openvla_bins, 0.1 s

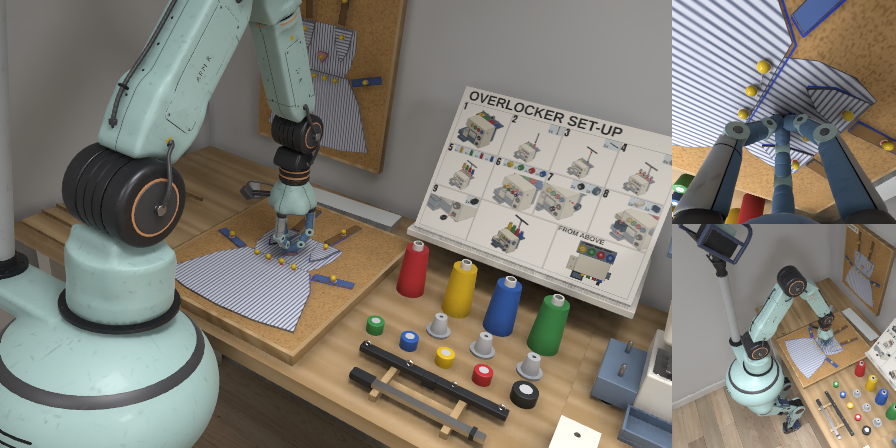R -96 43 1228, -10 87 49, 47 -39 79, 0, tips 0 -8 146, 6 4 147, -7 2 147. Base. Camera 668, 9 -87 -49

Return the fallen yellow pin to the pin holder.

128 128 129 128 127 127 0 128 128 128 128 128 128 128 128 128 128 128 128
